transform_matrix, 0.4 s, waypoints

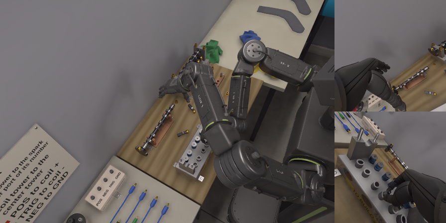R 429 85 89, 3 1 -100, 98 19 4, 1, tips 13 30 104, 13 49 105, 5 38 53, -8 36 47, -19 35 43. L 565 87 374, 0 0 -100, -100 0 0, 81, tips 13 10 103, 18 -89 104, 3 -90 105, -11 -90 102, -24 -88 86. Base. Camera 275 560 1108, 33 -45 -83, -88 -46 -10
right matrix: -0.193 0.981 0.034 0.429 0.981 0.193 0.009 0.085 0.002 0.036 -0.999 0.089; gripper: 0.001; thumb: 0.013 0.030 0.104; index: 0.013 0.049 0.105; middle: 0.005 0.038 0.053; ring: -0.008 0.036 0.047; little: -0.019 0.035 0.043
left matrix: 0.000 -1.000 -0.002 0.565 -1.000 0.000 0.000 0.087 0.000 0.002 -1.000 0.374; gripper: 0.081; thumb: 0.013 0.010 0.103; index: 0.018 -0.089 0.104; middle: 0.003 -0.090 0.105; ring: -0.011 -0.090 0.102; little: -0.024 -0.088 0.086
base: 0.000 0.000 0.000

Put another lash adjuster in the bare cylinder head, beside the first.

right matrix: -0.194 0.980 0.035 0.429 0.981 0.193 0.009 0.085 0.002 0.036 -0.999 0.088; gripper: 0.004; thumb: 0.013 0.027 0.104; index: 0.013 0.052 0.105; middle: 0.005 0.037 0.053; little: -0.018 0.035 0.043
